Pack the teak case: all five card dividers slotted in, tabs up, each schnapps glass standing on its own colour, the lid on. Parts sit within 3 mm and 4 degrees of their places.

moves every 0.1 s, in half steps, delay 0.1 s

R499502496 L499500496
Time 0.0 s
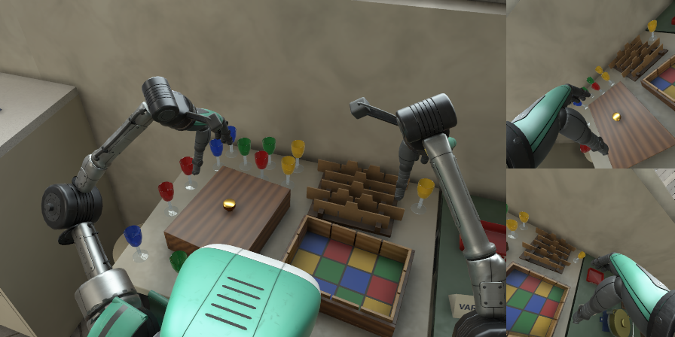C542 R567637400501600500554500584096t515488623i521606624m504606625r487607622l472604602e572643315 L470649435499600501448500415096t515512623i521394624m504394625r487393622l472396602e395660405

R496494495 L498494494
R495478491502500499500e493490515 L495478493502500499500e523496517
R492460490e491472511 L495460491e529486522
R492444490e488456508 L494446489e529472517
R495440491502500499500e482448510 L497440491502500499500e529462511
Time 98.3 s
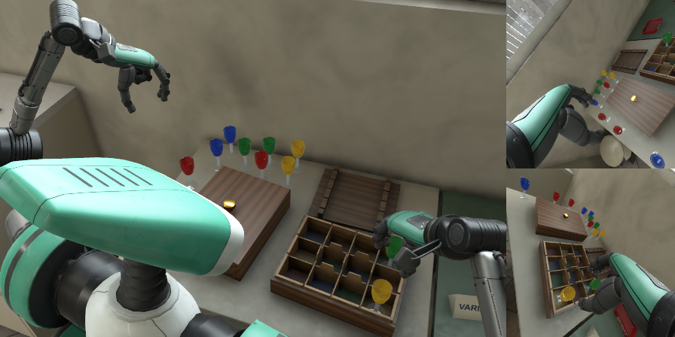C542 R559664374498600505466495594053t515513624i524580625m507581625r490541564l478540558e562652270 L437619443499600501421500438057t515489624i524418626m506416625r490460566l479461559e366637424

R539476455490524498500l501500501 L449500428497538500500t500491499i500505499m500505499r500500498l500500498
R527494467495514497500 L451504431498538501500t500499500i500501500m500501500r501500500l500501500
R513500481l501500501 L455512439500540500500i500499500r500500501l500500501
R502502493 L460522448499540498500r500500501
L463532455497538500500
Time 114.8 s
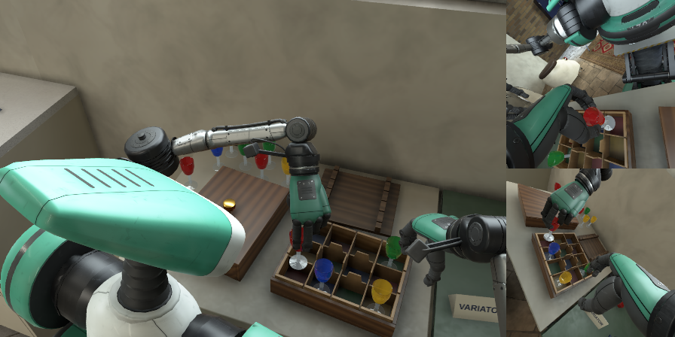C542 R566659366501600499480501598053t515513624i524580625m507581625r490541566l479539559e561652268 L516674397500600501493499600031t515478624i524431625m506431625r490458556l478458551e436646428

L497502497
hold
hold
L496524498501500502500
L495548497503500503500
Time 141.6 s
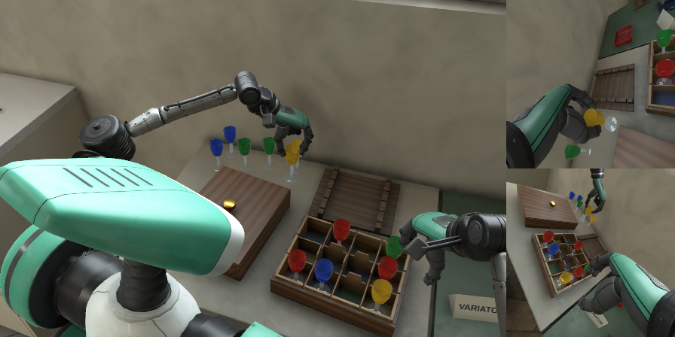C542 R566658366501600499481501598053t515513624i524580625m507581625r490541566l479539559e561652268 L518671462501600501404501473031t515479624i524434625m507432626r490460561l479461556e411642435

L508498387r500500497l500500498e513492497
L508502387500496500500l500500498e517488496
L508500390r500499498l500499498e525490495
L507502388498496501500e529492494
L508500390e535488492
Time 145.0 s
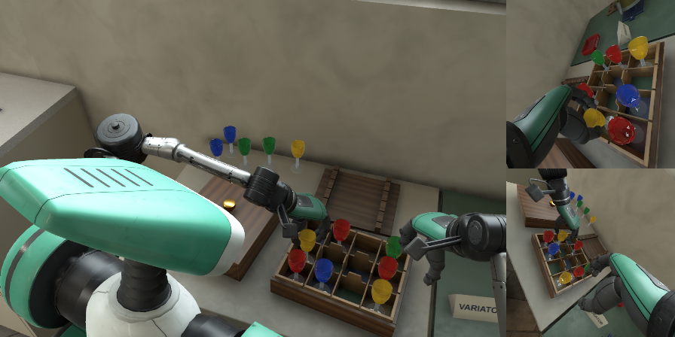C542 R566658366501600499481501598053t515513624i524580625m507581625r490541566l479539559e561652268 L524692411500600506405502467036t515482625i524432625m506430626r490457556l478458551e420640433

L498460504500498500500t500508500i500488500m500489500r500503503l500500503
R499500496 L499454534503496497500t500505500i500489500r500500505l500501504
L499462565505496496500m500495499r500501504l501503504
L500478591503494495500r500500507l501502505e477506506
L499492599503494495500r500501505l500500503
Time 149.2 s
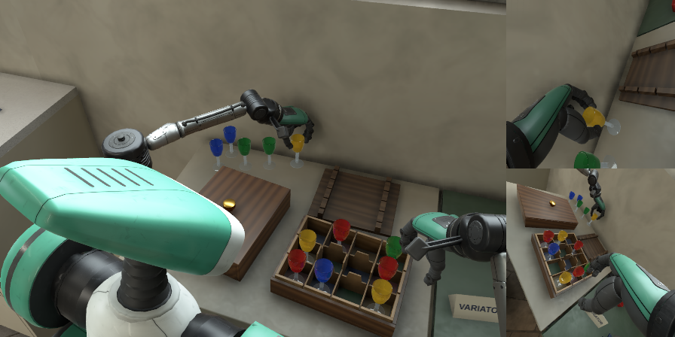C542 R566658366501600499481501598053t515513624i524580625m507581625r490541566l479539559e561652268 L523688497511598518413518454033t515478624i524432626m506429625r490460566l478461559e420650435

L515408446500506500500i499505499r500500497e535468486
L524426426m500505499r500500497l501499498
L529446409500504500500t500491498l501499498
L534470397500506500500r500500497l500499498
L536484393t500489497m500505498r500500497l500500498
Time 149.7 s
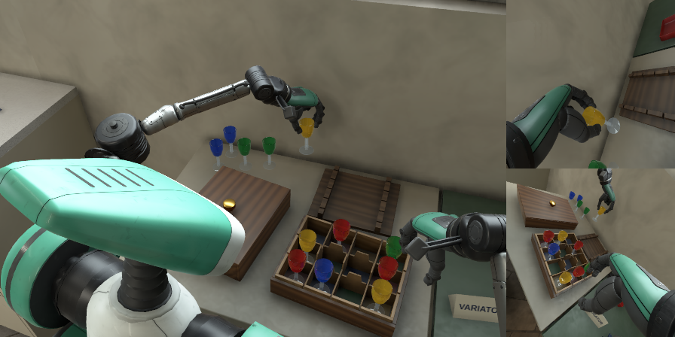C542 R566658366501600499481501598053t515513624i524580625m507581625r490541566l479539559e561652268 L530666481512597519411519458032t515477625i523432626m506429625r490460561l479460555e421638433

L538496391498504501500t500488497i500506498m500506498l500500498e538492487
L537500394498504501500t500487497i500507498r500499497l500500498e540494485
L538502391500504500500l500499498e544494484
L538502391500504500500i499506499e546498483
L536500393500504500500r499499499l500499499e549496481
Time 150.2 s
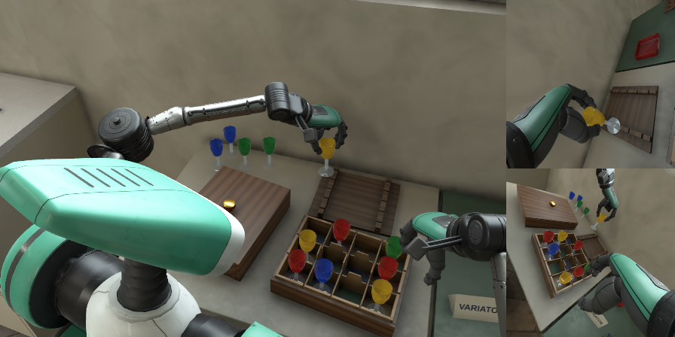C542 R566658366501600499481501598053t515513624i524580625m507581625r490541566l479539559e561652268 L539665457513598518410519461031t515477624i524433625m506429625r491459557l479460552e425635431

L536502393498504501500e555500478
L536500393499504498500e555496476
L538502391500506500500t501487497r500498499
L536500393
L535504394500504500500
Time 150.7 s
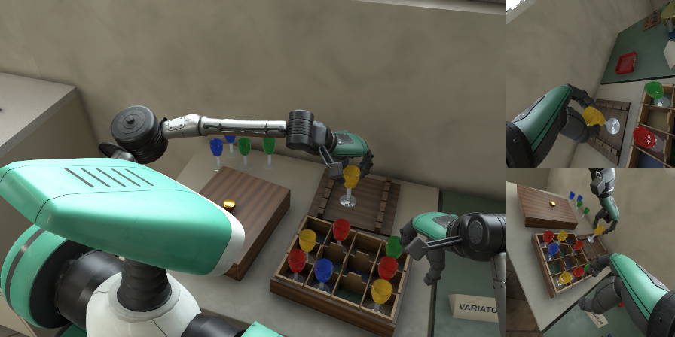C542 R566658366501600499481501598053t515513624i524580625m507581625r490541566l479539559e561652268 L549665431514597518409519464031t515477624i524433625m506429625r490458556l478459551e434630425

L530522408499504498500
L523540427499504498500
L513550459500504500500e528524490
L503546485
L497530497
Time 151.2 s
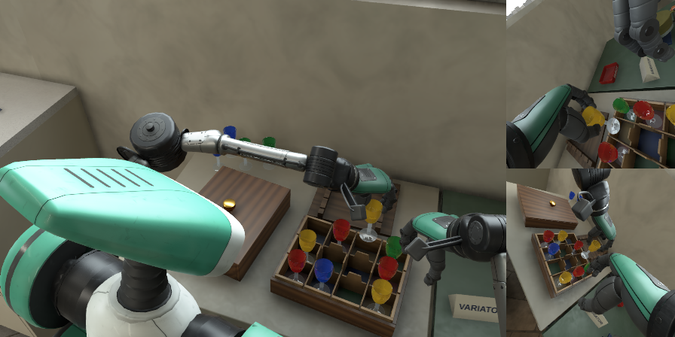C542 R566658366501600499481501598053t515513624i524580625m507581625r490541566l479539559e561652268 L557671411514597517408519467031t515477624i524433625m506429625r490457556l478459551e444631420

L496514498
hold
hold
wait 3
L495500497
hold
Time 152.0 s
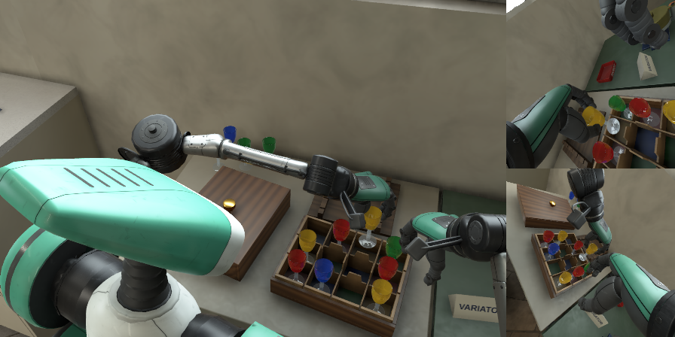C542 R566658366501600499481501598053t515513624i524580625m507581625r490541566l479539559e561652268 L557675411514597517407519467031t515477624i524433625m506429625r490457556l478459551e444632420

hold
hold
L499524498503500503500
L499548498504500505500
L497572497
L497576497
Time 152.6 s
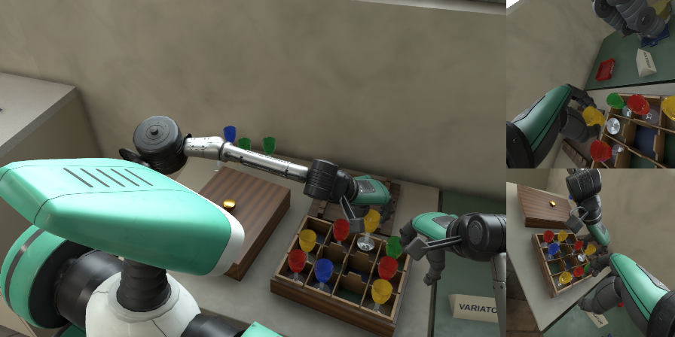C542 R566658366501600499481501598053t515513624i524580625m507581625r490541566l479539559e561652268 L557680411513597519407518468031t515477624i524433625m506429625r490457556l478459551e445634420

L497562497e510536502
L497540497e512524498
L496520495
L495514497
hold
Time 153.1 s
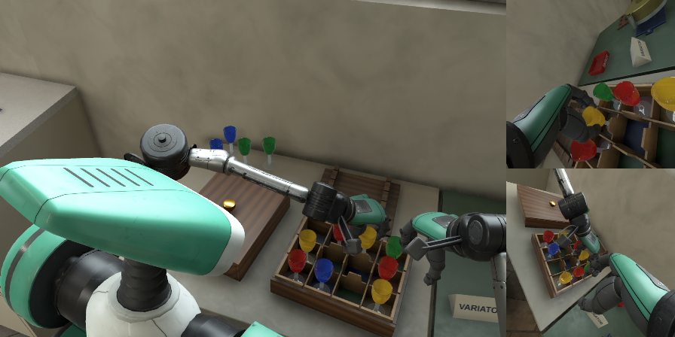C542 R566658366501600499481501598053t515513624i524580625m507581625r490541566l479539559e561652268 L557693411512597519407518468031t515477624i524433625m506429625r490457556l478459551e446639421

L497504500
L497502497
hold
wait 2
L500498497
L502496496
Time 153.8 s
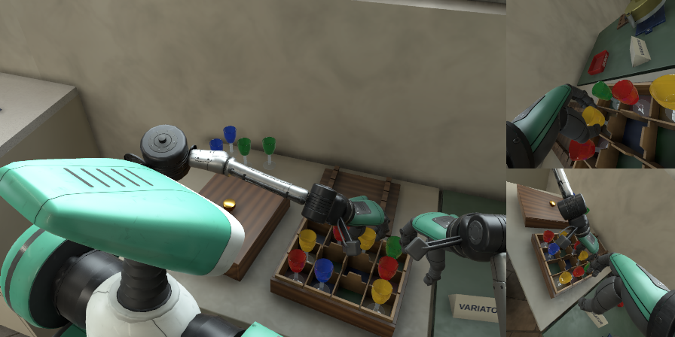C542 R566658366501600499481501598053t515513624i524580625m507581625r490541566l479539559e561652268 L557693411513597519407518468031t515477624i524433625m506429625r490457556l478459551e446640421

hold
L497502497
L497506497
hold
hold
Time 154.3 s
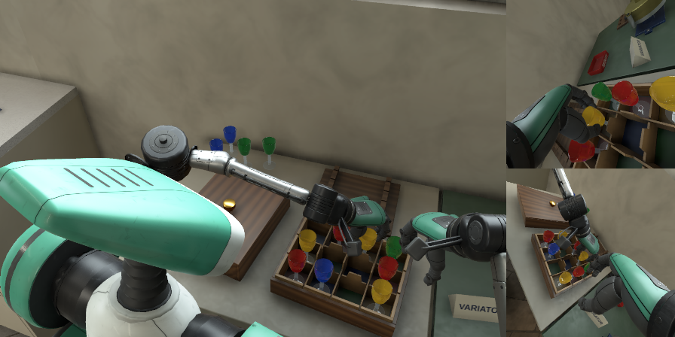C542 R566658366501600499481501598053t515513624i524580625m507581625r490541566l479539559e561652268 L557693411513597519407518468031t515477624i524433625m506429625r490457556l478459551e447640421

hold
Lt501494499i500503499m500503499
Lt500501500i500501500m500501500
L497502497500502500500i500499500m500499500
Lt500501500i500498500m500498500
Lt500501500i500497500m500497500
L497498500t500503500i500497500m500497500
L497480500t500508500i500490500m500492500r500502504l500500502
L494456502500498500500t500508500i500490500l500501503
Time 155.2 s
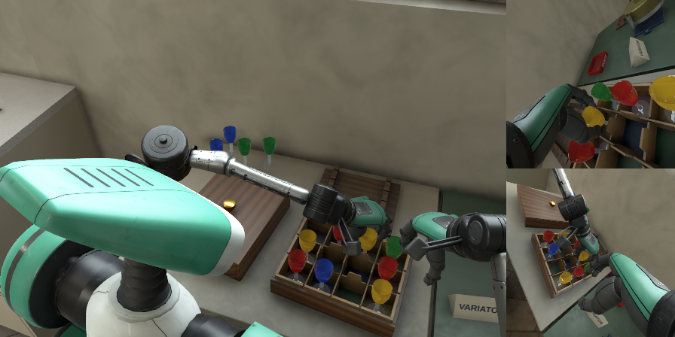C542 R566658366501600499481501598053t515513624i524580625m507581625r490541566l479539559e561652268 L557693411513597519407518469038t515480624i524429625m506426625r490457556l478459551e446640421

L477436516498500501500r500502507l501502506
L460432533497502503500r500500504e464482519
L439450555495502504500i499499500r500500504l500500503e443488531
L426476568495502504500l500500502e431504539
L420496576495502504500r500500502l500500502e426516540
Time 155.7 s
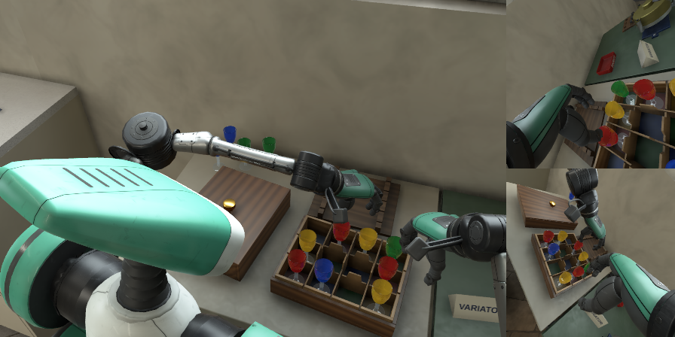C542 R566658366501600499481501598053t515513624i524580625m507581625r490541566l479539559e561651268 L548679419511598517406516469053t515487624i524419625m506419625r490459563l479460557e438634425

L420502579495502504500
L420502576495502504500r500501501
L419502574495502504500r500501501l500500501
L420500576497502503500e434522518
L420502579498502504500r500500501e438520512
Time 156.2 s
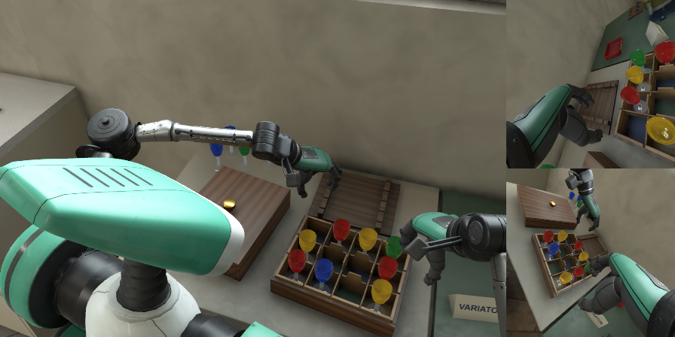C542 R566658366501600499481501598053t515513624i524580625m507581625r490541566l479539559e561652268 L528679439509599513405512470053t515487624i523419625m506419625r490459565l478461559e416637433

L421500577497502505500r500500501e445522509
L420500576495502504500e451526507
L420502576495502504500e454528504
L420500576497502503500e463524502
L420500576497502503500e473522502
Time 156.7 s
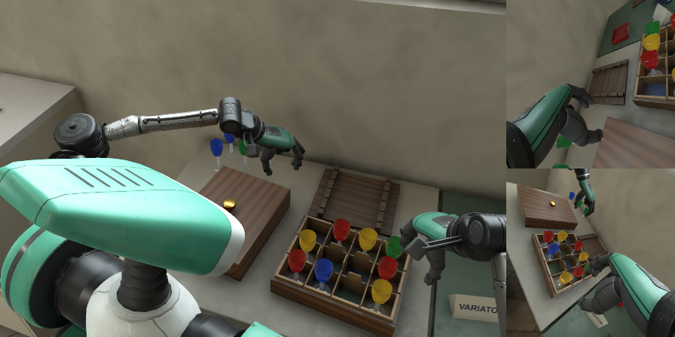C542 R566658366501600499481501598053t515513624i524580625m507581625r490541566l479539559e561652268 L508679459506599509404509472053t515487624i523419625m506419625r490460566l478461559e397641435

L420500576495502504500e480520501
L421500577495502504500e484520500
L421500577497502503500e493514501
L420502576498502504500
R497500497 L420500576498502504500
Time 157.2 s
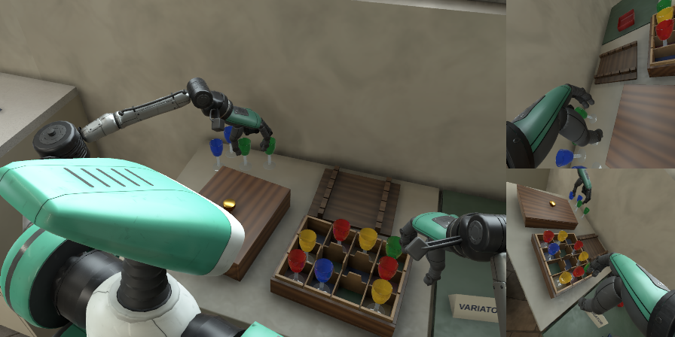C542 R566658366501600499481501598053t515513624i524580625m507581625r490541566l479539559e561652268 L488679479504600505404505474053t515487624i523419625m506419625r490460566l478461559e386644434

L419502574495502504500
L420502576495502504500
L425510572497504503500
L433518563497504503500
L454532538
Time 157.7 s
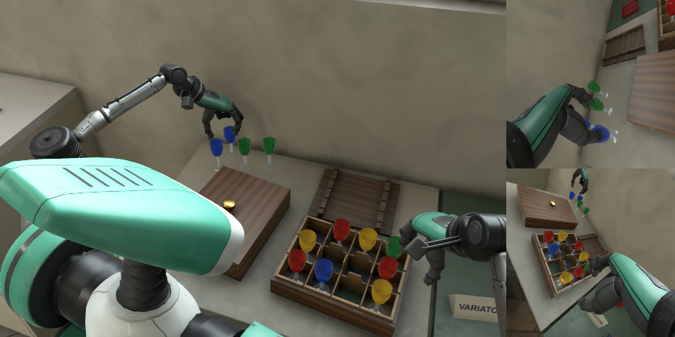C542 R566658366501600499481501598053t515513624i524580625m507581625r490541566l479539559e561652268 L469680499501600502403502476053t515487624i523419625m506419625r490460566l478461559e383647433

L477536516500500503500e533510509
L493528501
hold
hold
hold
hold
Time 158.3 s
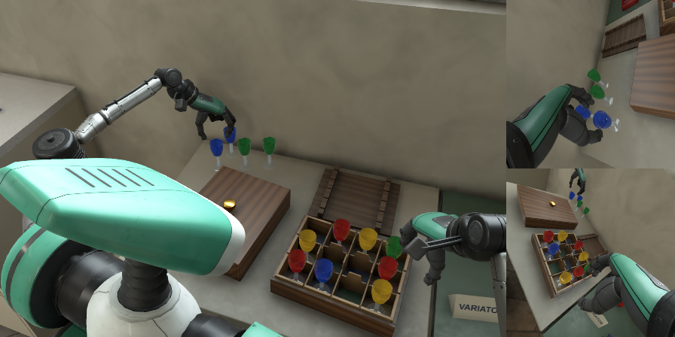C542 R566658366501600499481501598053t515513624i524580625m507581625r490541566l479539559e561652268 L464686503500600501403500477053t515487624i523419625m506419625r490460566l478461559e383649434

L499502496
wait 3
L499500496
hold
hold
L498502494
hold
L496510493
L495526491
L492540491t500495500i500505500m500505500
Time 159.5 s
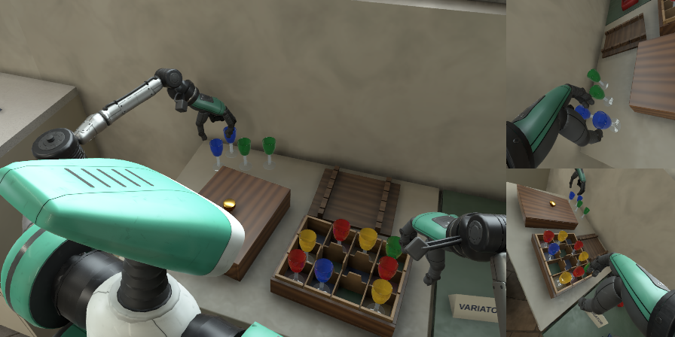C542 R566658366501600499481501598053t515513624i524580625m507581625r490541566l479539559e561652268 L464687502500600501403500477053t515487624i523419625m506419625r490460566l478461559e383649434

L495544494
L496532495t500495500i500505500m500505500
L499516496t500496500i500505500m500505500
Lt500496500i500505500m500505500
Lt500496500i500505500m500505500
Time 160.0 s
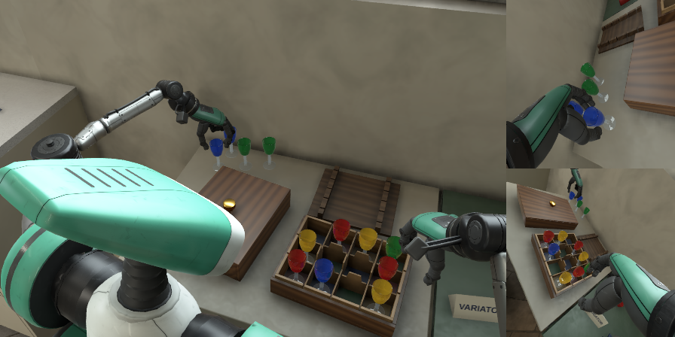C542 R566658366501600499481501598053t515513624i524580625m507581625r490541566l479539559e561652268 L464695502500600501403500477042t515482624i523425626m506425625r490460566l478461559e382652433

L496500495t500496500i500505500m500505500
Lt500496500i500505500m500505500
L496488495t500501500i500505500m500501500
L499466496t500499500i500501500m500501500
L501436494t500494499i500502499m500503499r500500499
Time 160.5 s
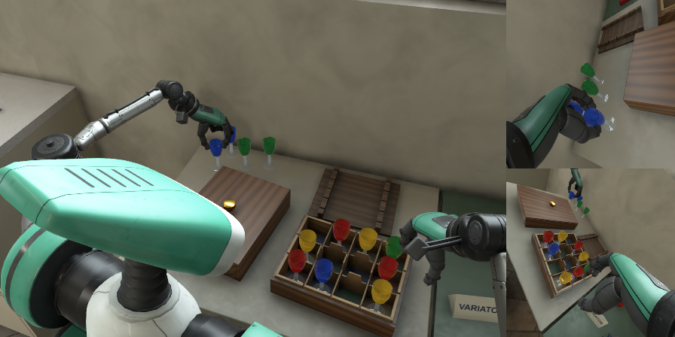C542 R566658366501600499481501598053t515513624i524580625m507581625r490541566l479539559e561652268 L464694502500600501403500477033t515479625i523432626m506430626r490460566l478461559e382652433

L505410488t501487498i500503499m500505498r500500497l501500498e543468509
L515398475t501487498i500505499m500506498e546460509
L528398459i499506499r500500497l501500497e543460506
L543418442t501488498m500507498r500500497e541470505
L556440426499498498500t501486497i499507498l500500498e536480506
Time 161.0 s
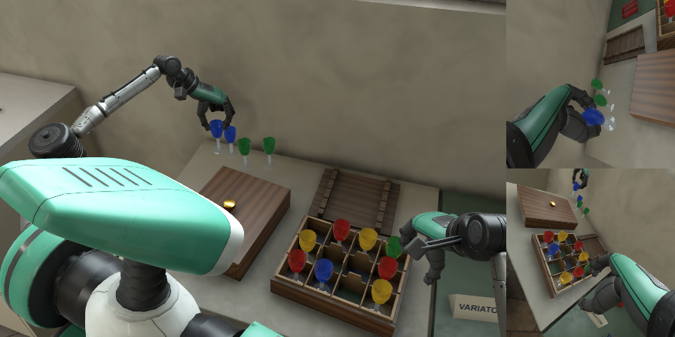C542 R566658366501600499481501598053t515513624i524580625m507581625r490541566l479539559e561651268 L467673498500600501403500476031t515478624i524432626m506431625r490460563l479460557e384644433

L567462414r500500497l500500498e536486506
L570482409500498500500r500500497l500500498e535486505
L572494405500498500500i499506499l500499498
L570500406r500499497l500499498
L572502405499498498500
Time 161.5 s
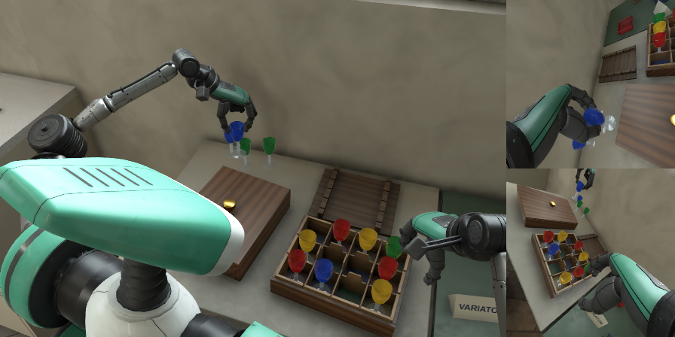C542 R566658366501600499481501598053t515513624i524580625m507581625r490541566l479539559e561651268 L484664478500600501403500475031t515478624i524433625m507431625r490460559l479460554e386639433

L572502408l500499498e559488509
L572502405e562484506
L570500406500498500500r499499499e568482504
L570500406
L572498408500498500500
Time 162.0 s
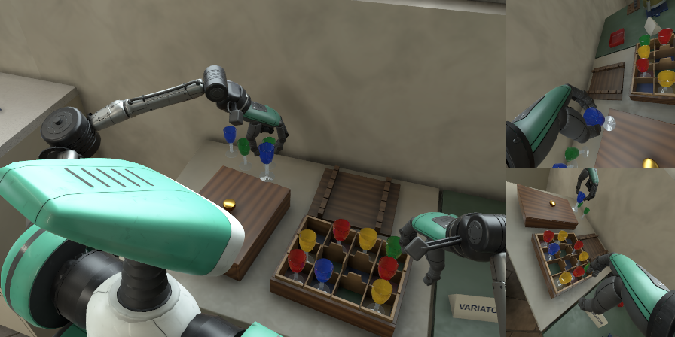C542 R566658366501600499481501598053t515513624i524580625m507581625r490541566l479539559e561652268 L502664455500600501404500473031t515478624i524433626m507431625r490459557l478459552e395635434

L572502408499498498500r500499499l500499499
L573502406499498498500e586486491
L570500406500498500500e588482485
L570498406500496500500e592482479
L570504406e590494478
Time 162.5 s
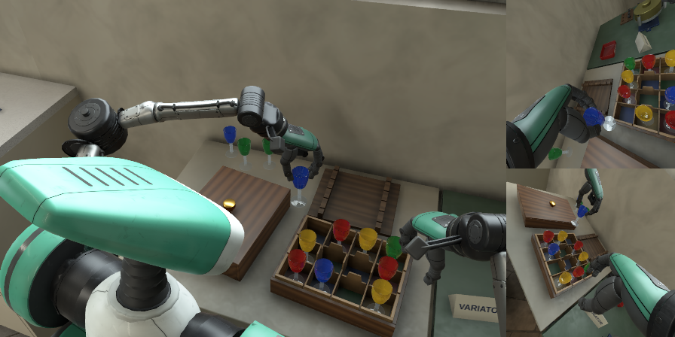C542 R566658366501600499481501598053t515513624i524580625m507581625r490541566l479539559e561651268 L522664432500600501404501471031t515478624i524433626m507431625r490458556l478458551e412628431

L573498409e594490470
L572500408502498499500
L570500406
L567512411499498498500
L560530422499498498500e581516460
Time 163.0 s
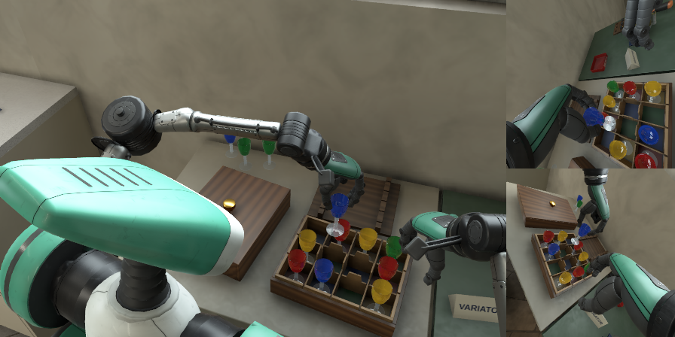C542 R566658366501600499481501598053t515513624i524580625m507581625r490541566l479539559e561651268 L540664409500600501405500469031t515478624i524433626m507431625r490457556l478458551e433623423

L543546442e563520469
L522550467502498499500
L505538488
L497522497
hold
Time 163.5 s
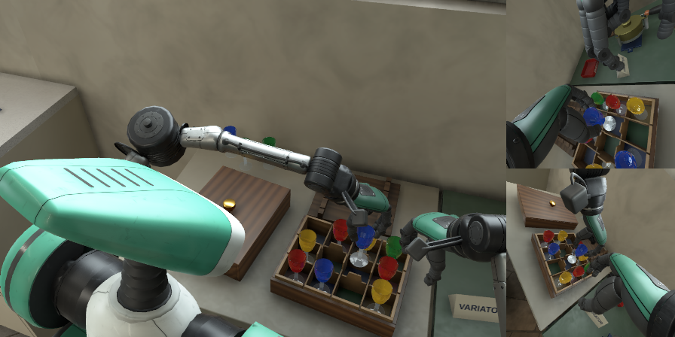C542 R566658366501600499481501598053t515513624i524580625m507581625r490541566l479539559e561652268 L551673397500600501405501467031t515478624i524433626m507431625r490457556l478458551e445625416

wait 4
L496500498
hold
L496500498
hold
hold
L497522497
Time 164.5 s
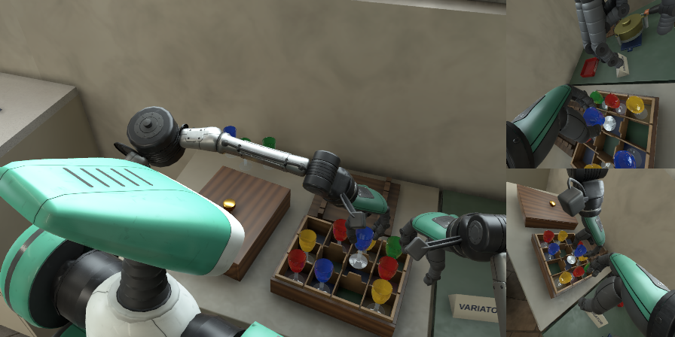C542 R566658366501600499481501598053t515513624i524580625m507581625r490541566l479539559e561652268 L550674397501600501405501467031t515478624i524433626m507431625r490457556l478458551e445626417

L500546497502500499500
L500570497
L499576498e514538507
L497562497
L497540497
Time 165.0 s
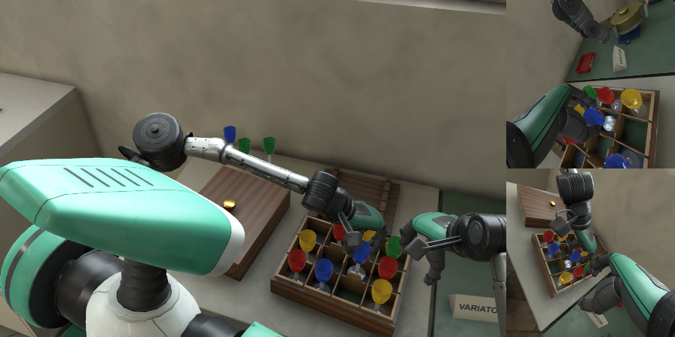C542 R566658366501600499481501598053t515513624i524580625m507581625r490541566l479539559e561652268 L551688397501600502405501467031t515478624i524433626m507431625r490457556l478458551e446630418

L497520497
L496512495
L497506497
hold
hold
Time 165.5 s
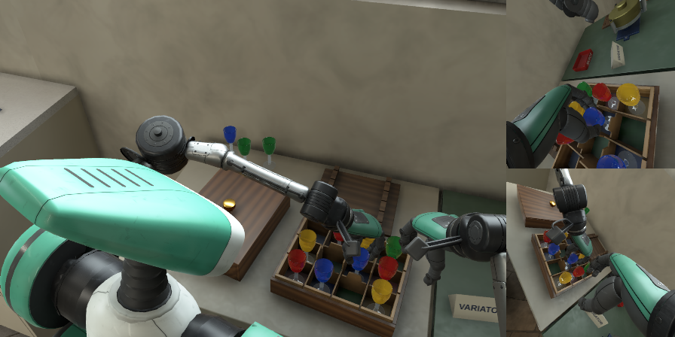C542 R566658366501600499481501598053t515513624i524580625m507581625r490541566l479539559e561652268 L551692397501600502405502467031t515478624i524433626m507431625r490457556l478458551e446632419

hold
L496502498t501490498i499505499m500505499
Lt500497500i500502500m500502500
Lt500501500i500499500m500499500
Lt500501500i500499500m500499500
L497502497t500502500i500498500m500498500
L497498497t500502500i500497500m500498500
L497478497500498500500t500505500i500493500m500494500r500501502l500501501
L495454504500492500500t500509500i500489500m500491500r500503503l501502504
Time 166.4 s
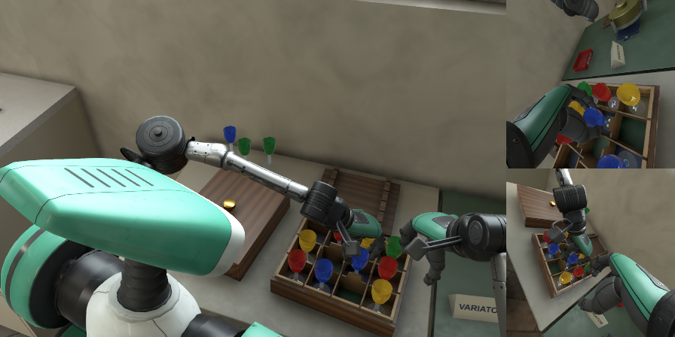C542 R566658366501600499481501598053t515513624i524580625m507581625r490541566l479539559e561652268 L551692397501600502405502467036t515480625i524430626m507428626r490457556l478458551e446632419

L482438525500484500500t500506500r500502506l500502503
L464440550500474500500r500501504l501502505e467482514
L448460576500470500500i500498499r500500503l500500503e457486523
L440484588500470500500r500499504l500500503e450494528
L437500593500470500500r500500504l500500502
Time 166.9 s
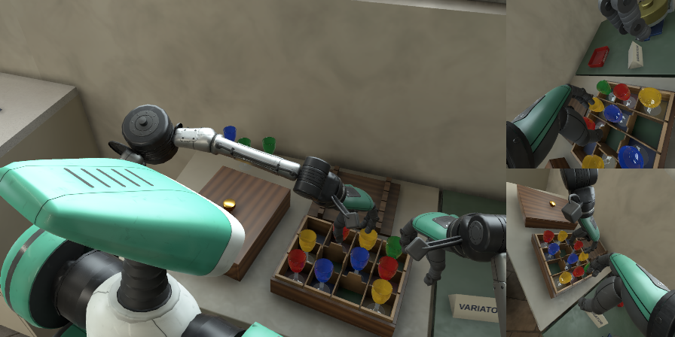C542 R566658366501600499481501598053t515513624i524580625m507581625r490541566l479539559e561652268 L545679407501600502412502453053t515487625i524419626m507420626r490460561l478460556e439626421

L438500595500470500500r500499503
L438502595498472501500r500500502l501500501
L438502595498472501500l501500501e458512521
L438502595500470500500
L438500595500470500500l500501501
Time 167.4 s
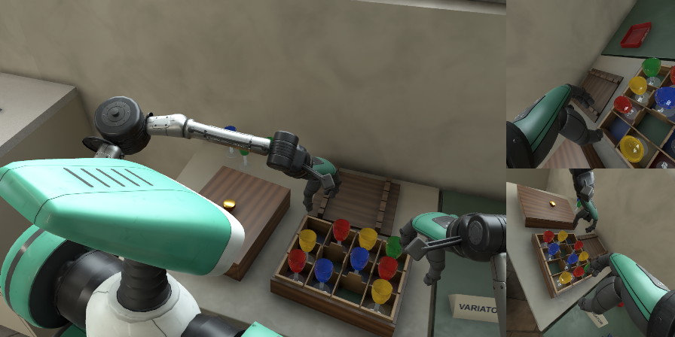C542 R566658366501600499481501598053t515513624i524580625m507581625r490541566l479539559e561652268 L529679431501600501427501432053t515487625i524419625m507419626r490459566l479460558e424625428

L437502593501470502500
L438502595501470502500
L438502595500472500500e479514509
L438502595498472501500
L438500595500470500500
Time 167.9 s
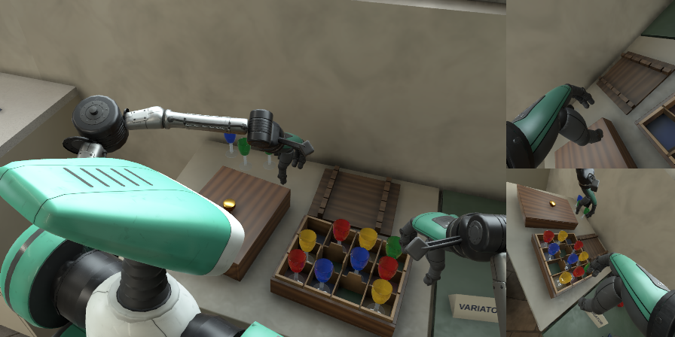C542 R566658366501600499481501598053t515513624i524580625m507581625r490541566l479539559e561652268 L514680456501600501447501415053t515487625i524419625m507419626r490460566l479461559e412627431

L438498595500470500500
L437500593501470502500e499516506
L437500593501472502500e508516506
L437500593500470500500e509518505
L438502592500470500500e519522508
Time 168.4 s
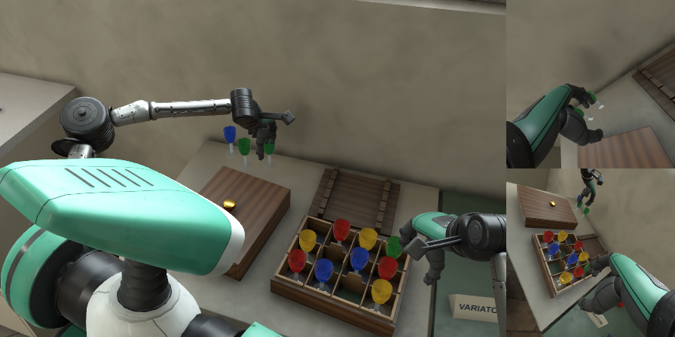C542 R566658366501600499481501598053t515513624i524580625m507581625r490541566l479539559e561652268 L498679481500600501470501405053t515487625i524419625m507419626r490460566l478461559e405629432

L441512589500470500500e529524507
L448518582503472500500
L462532552501478502500
L481536521501486502500
L494528502
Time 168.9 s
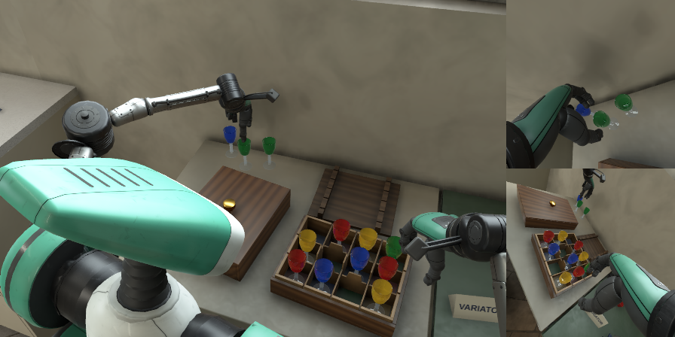C542 R566658366501600499481501598053t515513624i524580625m507581625r490541566l479539559e561652268 L485684502500600500495500400053t515487625i524419625m507419626r490460566l479461559e405633433

L497514497502498499500
hold
hold
L498518494
L499538493t500497499i500503500m500504499
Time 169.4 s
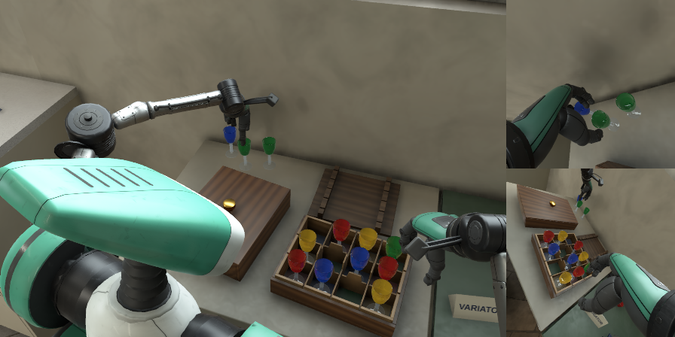C542 R566658366501600499481501598053t515513624i524580625m507581625r490541566l479539559e561652268 L484686503501600501497501400053t515487625i524419625m507419626r490460566l478461559e405634434

L501548494t500495499i500505500m500506499
L499544496t500495500
L496526495t500496500i500505500m500505500
L496510495t500497500i500504500m500505500
L497500497t500496500i500504500
